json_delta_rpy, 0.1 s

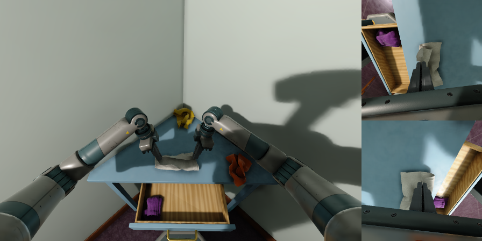R 519 -76 881, -18 22 -96, -98 -15 15, 2. L 505 109 899, -13 -25 -96, 99 6 -15, 2. Base. Head 0 49. Camera 135 0 1597, 66 0 -75, 0 -100 0

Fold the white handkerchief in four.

{"right": {"position": {"x": 6.2, "y": 0.5, "z": -5.3}, "rotation": {"roll": -0.3, "pitch": 1.6, "yaw": 0.0}, "grip": 0.04}, "left": {"position": {"x": 7.3, "y": 0.1, "z": -6.6}, "rotation": {"roll": -0.1, "pitch": 1.1, "yaw": 0.0}, "grip": 0.00}}
